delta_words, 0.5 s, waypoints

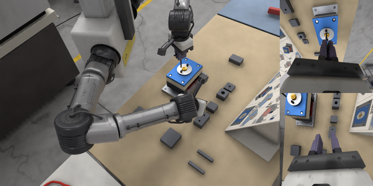R 90 788 517, 30 76 58, 89 0 -46, 26. L 58 751 733, 0 100 0, -51 0 86, 4. Base. Camera 967, -12 80 59, 99 15 0

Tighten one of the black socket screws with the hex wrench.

R right 0 L right 1 down 13 near 1 ccw 16 close 4 B500500500
